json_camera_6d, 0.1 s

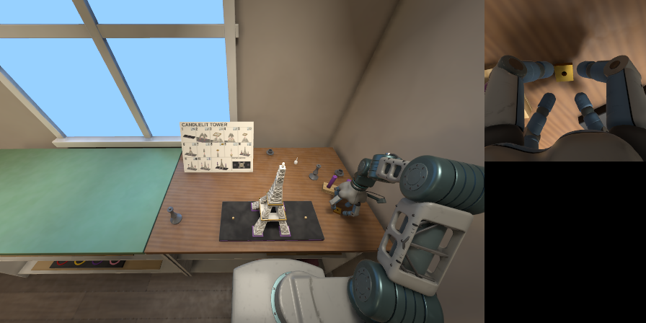R 475 212 776, 0 70 71, -99 12 -12, 51, tips 0 -35 158, 36 0 158, 0 35 158, -35 0 158. Base. Head 0 45. Camera 754, 0 -71 -71
{"arm": {"position": [0.475, 0.212, 0.776], "rotation": [0.168, 0.700, -0.694, -0.986, 0.120, -0.117], "gripper": 0.051, "thumb": [0.000, -0.035, 0.158], "index": [0.036, 0.000, 0.158], "middle": [0.000, 0.035, 0.158], "ring": [-0.035, 0.000, 0.158]}, "base": [0.000, 0.000, 0.000], "head": [0.001, 0.788]}

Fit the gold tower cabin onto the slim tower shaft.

{"arm": {"position": [0.476, 0.212, 0.777], "rotation": [-0.076, 0.708, -0.702, -0.997, -0.053, 0.054], "gripper": 0.051, "thumb": [0.000, -0.035, 0.157], "index": [0.035, 0.000, 0.158], "middle": [0.000, 0.035, 0.158], "ring": [-0.036, 0.000, 0.158]}, "base": [0.000, 0.000, 0.000], "head": [0.001, 0.789]}
